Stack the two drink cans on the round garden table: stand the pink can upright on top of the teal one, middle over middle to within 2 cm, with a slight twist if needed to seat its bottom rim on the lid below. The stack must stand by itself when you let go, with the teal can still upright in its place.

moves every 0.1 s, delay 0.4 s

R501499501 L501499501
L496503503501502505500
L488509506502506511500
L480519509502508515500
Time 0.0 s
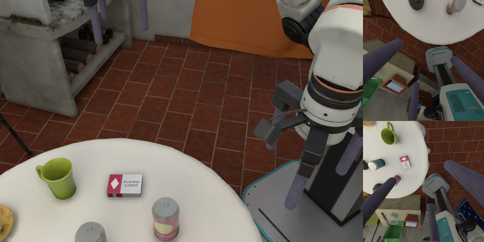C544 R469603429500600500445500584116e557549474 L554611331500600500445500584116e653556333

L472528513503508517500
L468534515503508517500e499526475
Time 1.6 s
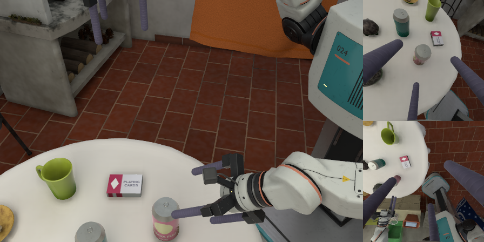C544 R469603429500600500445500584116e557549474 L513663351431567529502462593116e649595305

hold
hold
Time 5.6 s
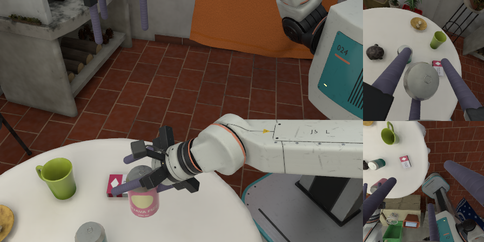C544 R469603429500600500445500584116e557549474 L476649353425564513483461590075e620585324

L471504485500494501500
L479506489499495501500
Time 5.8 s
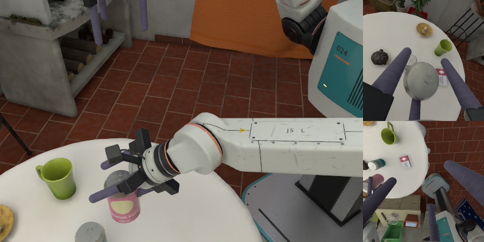C544 R469603429500600500445500584116e557549474 L468648350424565509477461589075e612588329

L488505494499496501500
L496502497
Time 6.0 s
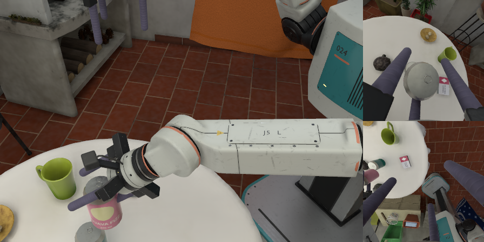C544 R469603429500600500445500584116e557549474 L459648345424565504472462588075e605592333

hold
hold
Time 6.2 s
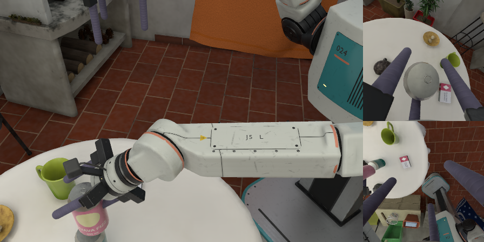C544 R469603429500600500445500584116e557549474 L450650342424565501467461586075e599598338

hold
hold
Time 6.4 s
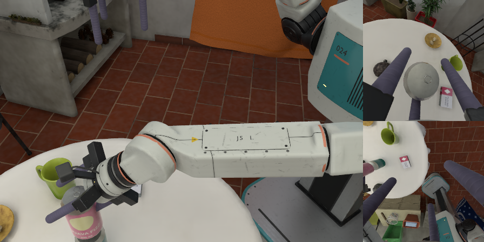C544 R469603429500600500445500584116e557549474 L448651341424565499466461586075e596600341

hold
L503498499
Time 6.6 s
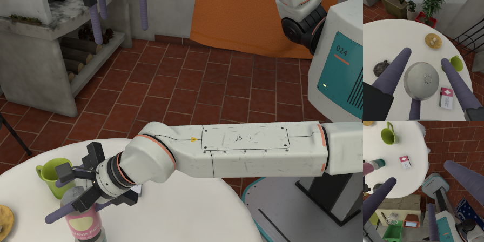C544 R469603429500600500445500584116e557549474 L448651341424565498465462586075e595600341

hold
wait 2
L501504501501500501500
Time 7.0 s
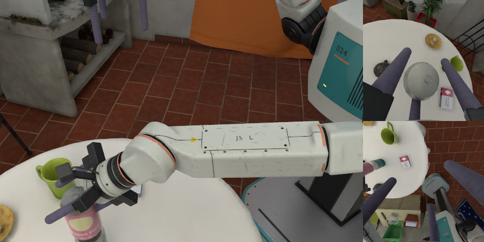C544 R469603429500600500445500584116e557549474 L448651340424564498465462586075e595600341

L501508501
L502510500501500501500
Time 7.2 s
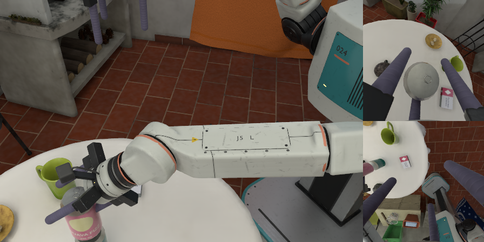C544 R469603429500600500445500584116e557549474 L448651340424564498465462586075e596600341

L502508500
L502507500
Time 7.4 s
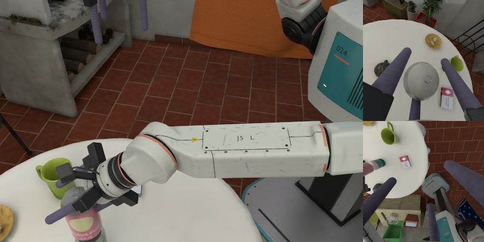C544 R469603429500600500445500584116e557549474 L448651340424564498466462586075e596600341

L502505501500500500525
hold
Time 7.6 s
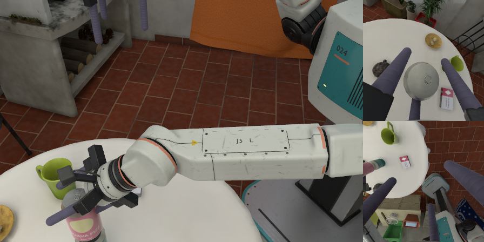C544 R469603429500600500445500584116e557549474 L448653340423564499466461585075e595601341

hold
hold
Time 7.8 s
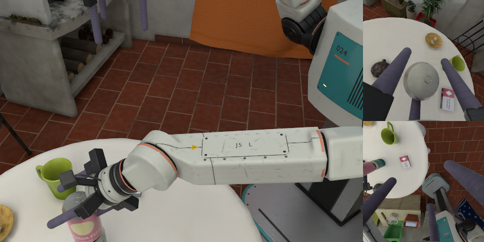C544 R469603429500600500445500584116e557549474 L448655340423564499466460585075e595602340

hold
hold
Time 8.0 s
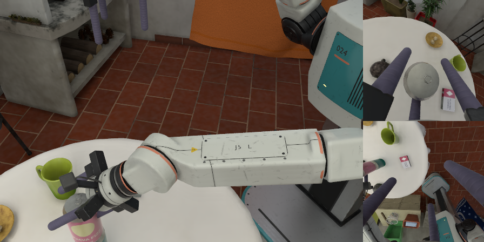C544 R469603429500600500445500584116e557549474 L448657340423563499466460585075e595602340

hold
hold
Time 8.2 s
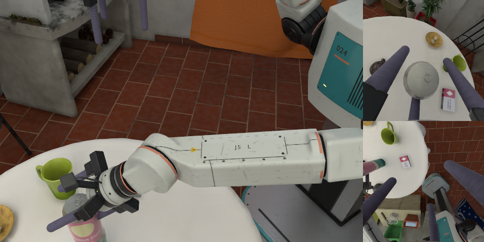C544 R469603429500600500445500584116e557549474 L448657340423564499466460585097e595602340

L510493500501500501516
L519485500e514488486
L529475500
L537469501
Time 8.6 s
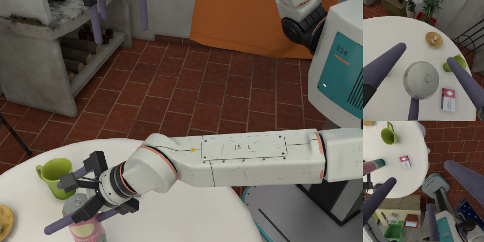C544 R469603429500600500445500584116e557549474 L448657340423564499466460585101e595602340

L541465501
L543467502
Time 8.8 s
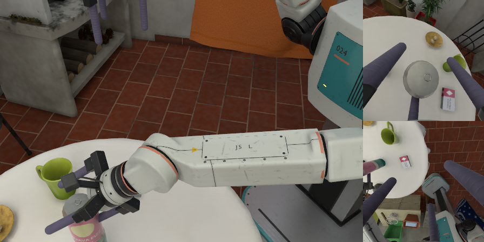C544 R469603429500600500445500584116e557549474 L449656340423563499466459585101e597600339

L544471503500501499500e536473487
L544476504e536478488
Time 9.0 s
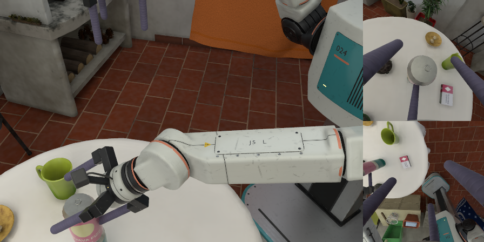C544 R469603429500600500445500584116e557549474 L453653340422563499466459585116e602594335

L536484505e528484492
L526492504e518491495
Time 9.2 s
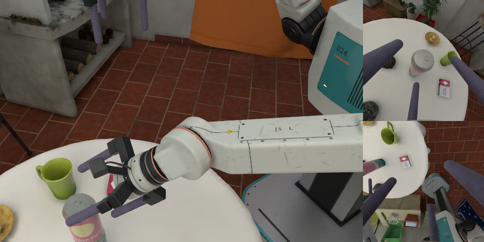C544 R469602429500600500445500584116e557549474 L464644340422562499466459585116e610585332

L513497502
L504499501
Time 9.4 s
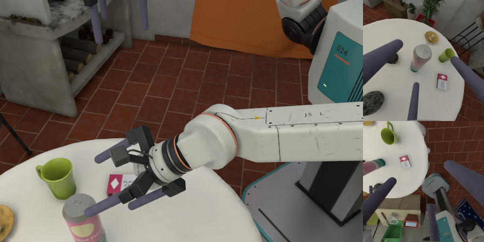C544 R469602429500600500445500584116e557549474 L473638341422562499467459585116e619577330

hold
R501499501
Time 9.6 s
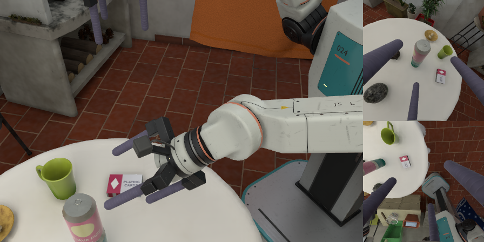C544 R469602429500600500445500584116e557549474 L481634342422562500467459585116e627573328

hold
L502498501
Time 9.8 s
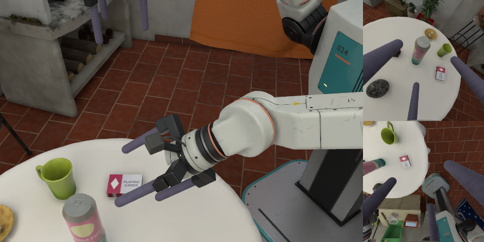C544 R469602429500600500445500584116e557549474 L485633342422563500467459585116e629571328

hold
hold
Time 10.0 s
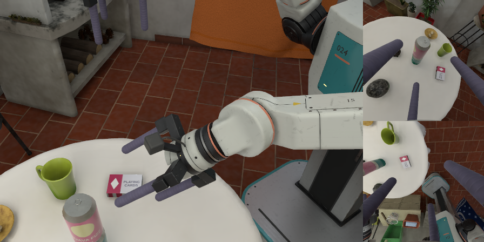C544 R469603429500600500445500584116e557549474 L484633342422563500467459585116e629571328

hold
hold
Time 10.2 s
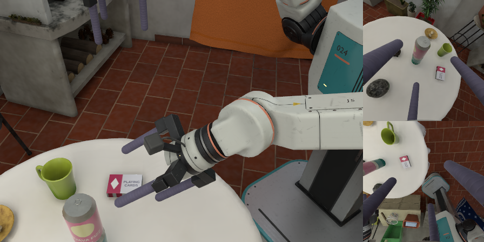C544 R469603429500600500445500584116e557549474 L484633342422563500467459585116e629571328

hold
hold
